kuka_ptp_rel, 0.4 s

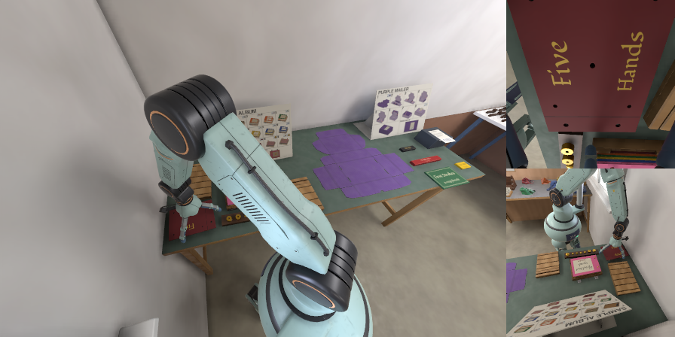R joints -15 36 113 -3 26 75, 426 122 35, -1 0 -100, 55 -84 -1, 142, tips 0 -103 132, 89 52 133, -90 52 133. Torso joints 302. Base. Head -43 50. Camera 26 157 731, 47 -45 -76, -69 -73 0

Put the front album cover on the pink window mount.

PTP_REL {A1 -0.14, A2 1.76, A3 -0.78, A4 -0.14, A5 -0.99, A6 0.10}
SET_thumb({thumb_x 0.0, thumb_y 16.0, thumb_z 10.4})
SET_index({index_x -14.1, index_y -8.5, index_z 9.6})
SET_middle({middle_x 14.6, middle_y -8.5, middle_z 11.0})
